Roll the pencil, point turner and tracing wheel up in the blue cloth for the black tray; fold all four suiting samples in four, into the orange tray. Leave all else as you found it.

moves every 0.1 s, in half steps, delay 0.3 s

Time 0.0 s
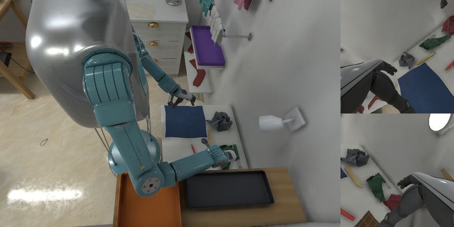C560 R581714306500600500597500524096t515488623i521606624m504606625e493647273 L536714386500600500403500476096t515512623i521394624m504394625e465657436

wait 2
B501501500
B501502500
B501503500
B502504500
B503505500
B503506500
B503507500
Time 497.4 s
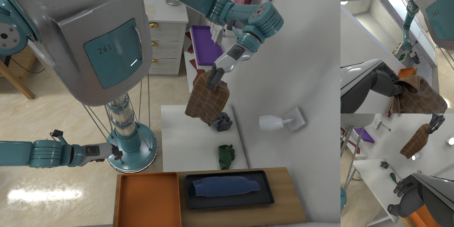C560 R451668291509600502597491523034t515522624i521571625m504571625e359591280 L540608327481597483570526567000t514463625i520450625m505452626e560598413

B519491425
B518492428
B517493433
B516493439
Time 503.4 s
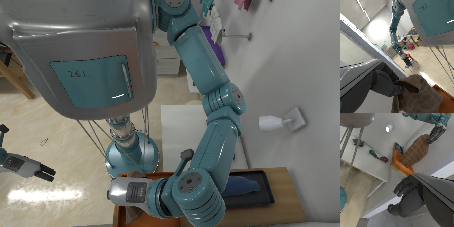C560 R404668279509600497595491469034t515522624i521571625m504571625e321591318 L483621258479598501598521494000t513463625i520450625m505451626e546600313

hold
hold
hold
hold
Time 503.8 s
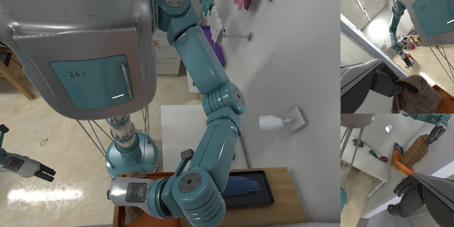C560 R404668279509600497595491469034t515522624i521571625m504571625e321591318 L483621258479598501598521494000t513463625i520450625m505451626e546600313

hold
hold
hold
hold
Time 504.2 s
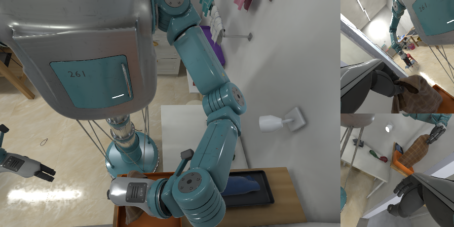C560 R404668279509600497595491469034t515522624i521571625m504571625e321591318 L483621258479598501598521494000t513463625i520450625m505451626e546600313

L508510499
L517518499
L520522500
L520522500
L523524498501498502500
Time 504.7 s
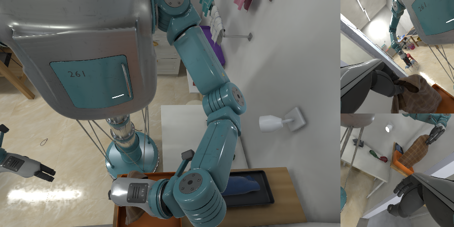C560 R404668279509600497595491469034t515522624i521571625m504571625e321591318 L485623258479598501598521494000t513463625i520450625m505451626e546601314

L526522499501496506500
L529522500501496506500
L529522500501498506500
L529520500501498506500
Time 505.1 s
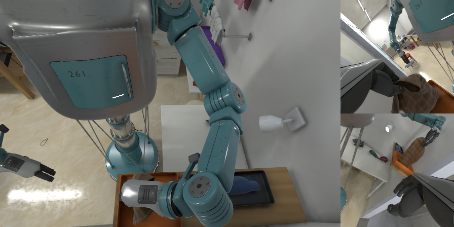C560 R404668279509600497595491469034t515522624i521571625m504571625e321591318 L489627258477597501597523496000t513463625i520450625m505451626e548603316

L527522501501496506500
L527520501500496504500
L529520502499496503500
L531518502
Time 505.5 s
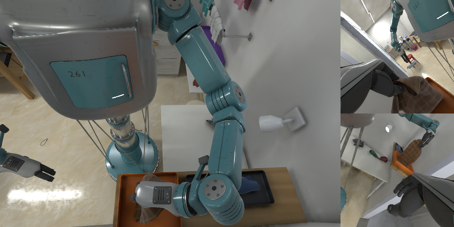C560 R404668279509600497595491469034t515522624i521571625m504571625e321591318 L495632258473596501596527498000t513463625i520451625m505451626e550606320

L530518500501498502500
L529520500501496502500
L529520500501496502500
L529518502499496503500
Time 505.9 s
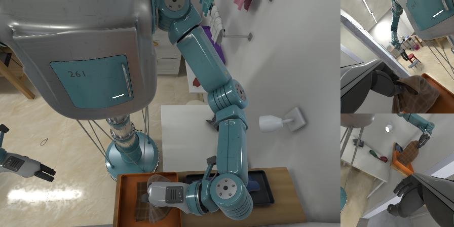C560 R404668279509600497595491469034t515522624i521571625m504571625e321591318 L501636258471596500596529500000t513463625i520451625m505451626e552607322

L529518502e512498512
L529520500500496500500
L526518499501496497500
L522518501
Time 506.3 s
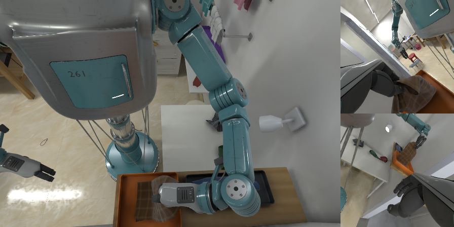C560 R404668279509600497595491469034t515522624i521571625m504571625e321591318 L507640259469595499595531502000t513463625i520451625m505451626e554608325

L522516501500498496500
L522516501500496496500
L522518501500496496500
L518520501499498494500
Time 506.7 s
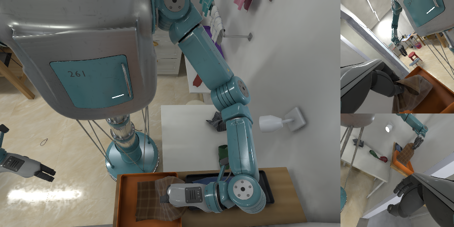C560 R404668279509600497595491469034t515522624i521571625m504571625e321591318 L513643259471596499596529505000t513463625i520451625m505451626e555608326

L511522500500500491500
L506522499500500491500
L506522499500500491500
L509524500500500491500
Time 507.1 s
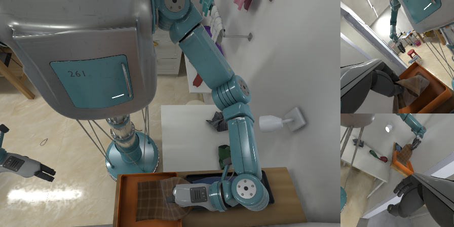C560 R404668279509600497595491469034t515522624i521571625m504571625e321591318 L517648259476597499597524506000t513463625i520450625m505451626e556608327

L507522501500500491500
hold
L500504500
hold
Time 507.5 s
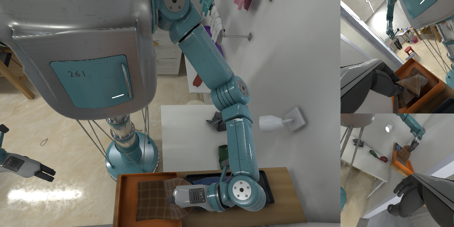C560 R404668279509600497595491469034t515522624i521571625m504571625e321591318 L519653259482598499598518506000t513463625i520450625m505451626e556608327

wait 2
L487502499500500491500
L474506501500500485500
L467508499501500482500
L468508501503500481500
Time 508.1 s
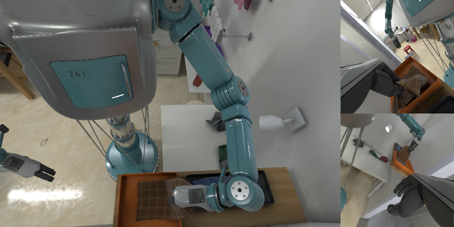C560 R404668279509600497595491469034t515522624i521571625m504571625e321591318 L518653259483599499598517507000t513463625i520450625m505451626e555608327

L470510500502500479500
L471512500500500480500
L471514500501500482500
L474512501501500482500
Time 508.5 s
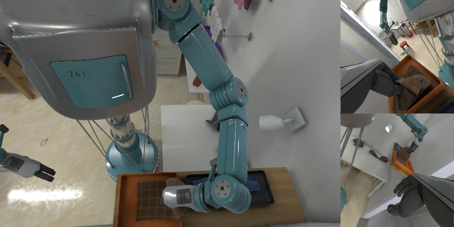C560 R404668279509600497595491469034t515522624i521571625m504571625e321591318 L512655259497600500600503506000t513463625i520450625m505451626e554608325

L474512501501500482500
L474514501501500482500
L474516501501500482500m500508496
L476518500501500482500
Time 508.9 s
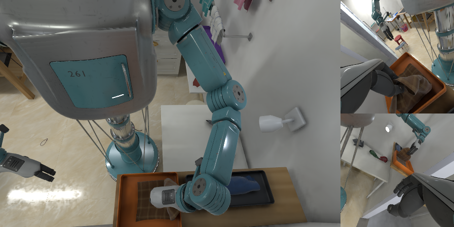C560 R404668279509600497595491469034t515522624i521571625m504571625e321591318 L506658259512599501599488506000t513463625i520450625m505451626e551608322

L476518500502500484500
L476518500502500484500
L476518500500500485500
L476520500500500485500
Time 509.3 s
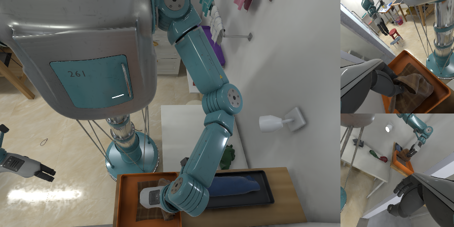C560 R404668279509600497595491469034t515522624i521571625m504571625e321591318 L502662259525597502597475506000t513463625i520450625m504451626e546609319

L476522500500500485500e477496482
L478524501502500484500e474496481
L478522501502500484500
L478524499502500484500
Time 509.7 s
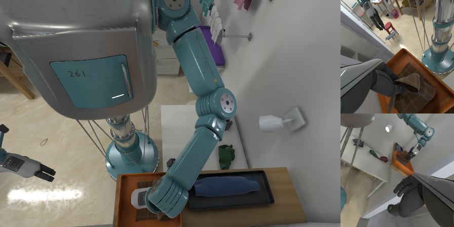C560 R404668279509600497595491469034t515522624i521571625m504571625e321591318 L498665259534594502594466506000t513463625i520450625m504451626e541609315

L478526499500500485500
L478526501501500487500
L486518502500500491500
hold
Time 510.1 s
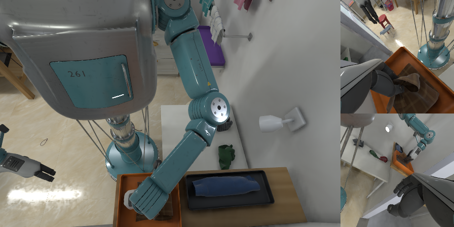C560 R404668279509600497595491469034t515522624i521571625m504571625e321591318 L493670259545589503589455506000t513463625i520450625m504451626e534609312

hold
hold
hold
hold
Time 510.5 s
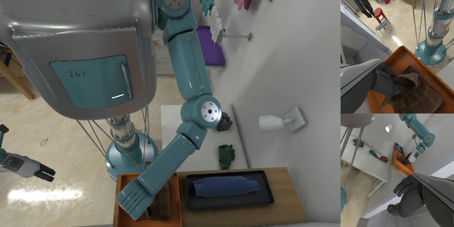C560 R404668279509600497595491469034t515522624i521571625m504571625e321591318 L491673259550587504586450506000t513463625i520450625m504451626e531610311

hold
Lt504480493i500513495
L500498500499500503500t503489496i501504498m500500498
L500498500500500504500t502503499i501488502m500487500
